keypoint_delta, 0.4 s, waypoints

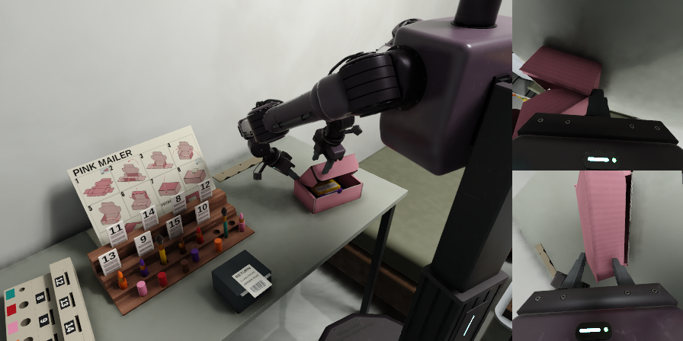R 209 659 1036, -15 94 30, 41 34 -85, 54. L 141 764 1104, 67 73 10, -42 27 87, 0. Base. Camera 1606, -1 55 84, 100 1 0

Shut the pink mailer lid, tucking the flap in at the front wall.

R503540493501501497497499505 L501500501498502502502499494 B500500500
